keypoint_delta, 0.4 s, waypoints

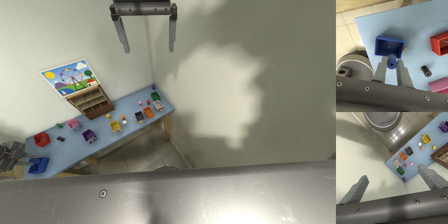R -51 157 317, 0 100 0, -100 0 -6, 110. L -666 584 103, 1 100 1, -16 -1 99, 21. Base. Camera 670, 0 84 55, 100 0 0

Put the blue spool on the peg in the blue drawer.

R501500501 L486502489499500494502500503 B500500500
